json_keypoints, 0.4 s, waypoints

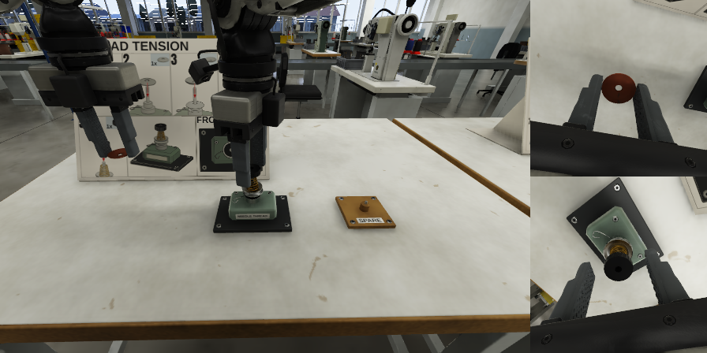R 414 93 99, 0 0 -100, 99 -15 0, 54. L 396 308 122, 0 0 -100, 21 -98 0, 34. Base. Head 11 33. Camera 127 17 278, 82 16 -55, 19 -98 0
{"right": {"points": [414.0, 92.8, 218.9, 377.8, 98.3, 98.7, 451.1, 86.9, 99.0]}, "left": {"points": [396.0, 307.3, 241.6, 401.6, 281.3, 121.5, 390.3, 333.9, 121.7]}, "base": [0.0, 0.0, 0.000], "head": [0.189, 0.584]}

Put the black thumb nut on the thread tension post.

{"right": {"points": [414.1, 92.5, 219.1, 383.3, 72.1, 99.0, 445.6, 113.3, 99.2]}, "left": {"points": [396.9, 308.8, 242.4, 401.6, 284.0, 122.5, 391.8, 332.5, 122.3]}, "base": [-0.1, 0.0, 0.000]}
